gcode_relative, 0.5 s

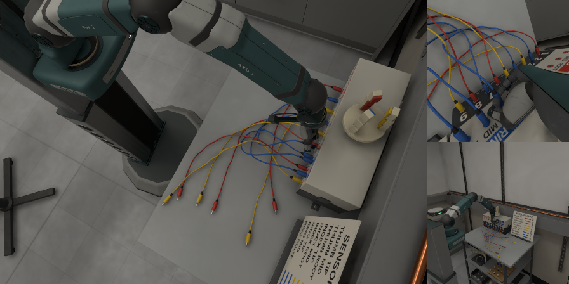R 721 -27 130, 29 -59 -75, 6 79 -60, 1, tips 19 35 106, 19 57 107, 7 45 62. Base. Camera 642 -305 945, -22 25 -94, 94 33 -13

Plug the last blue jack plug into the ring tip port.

G91 G1 X10.2 Y-2.8 Z2.0 A0.0 B0.0 C0.0 S0.0
